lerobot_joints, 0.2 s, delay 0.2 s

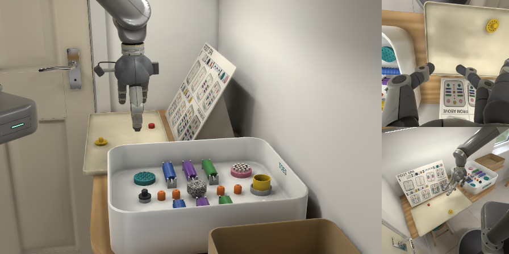R joints -15 19 44 122 -31 52 -80, 311 358 134, -2 2 -100, -72 69 3, 49, tips 0 -37 175, 30 125 157, 0 35 178, -30 124 157. Torso joints 758. Base. Camera 1130 -534 539, -55 77 -34, 81 58 0
{"j1.pos": -14.7, "j2.pos": 19.4, "j3.pos": 44.4, "j4.pos": 121.9, "j5.pos": -31.0, "j6.pos": 52.1, "j7.pos": -80.1, "grip.pos": 32, "thumb_x.pos": 0.0, "thumb_y.pos": -36.9, "thumb_z.pos": 175.5, "index_x.pos": 30.3, "index_y.pos": 124.9, "index_z.pos": 156.8, "middle_x.pos": 0.0, "middle_y.pos": 35.0, "middle_z.pos": 177.7, "ring_x.pos": -30.3, "ring_y.pos": 124.4, "ring_z.pos": 157.1, "t1.pos": 757.9, "forward.pos": 0.0, "left.pos": 0.0, "turn_left.pos": 0.0}

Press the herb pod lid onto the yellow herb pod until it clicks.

{"j1.pos": -26.1, "j2.pos": 18.1, "j3.pos": 47.0, "j4.pos": 128.7, "j5.pos": -29.8, "j6.pos": 45.6, "j7.pos": -63.2, "grip.pos": 32, "thumb_x.pos": 0.0, "thumb_y.pos": -37.8, "thumb_z.pos": 175.3, "index_x.pos": 30.3, "index_y.pos": 124.3, "index_z.pos": 157.1, "middle_x.pos": 0.0, "middle_y.pos": 35.5, "middle_z.pos": 177.5, "ring_x.pos": -30.3, "ring_y.pos": 123.7, "ring_z.pos": 157.5, "t1.pos": 757.9, "forward.pos": 0.0, "left.pos": 0.0, "turn_left.pos": 0.0}
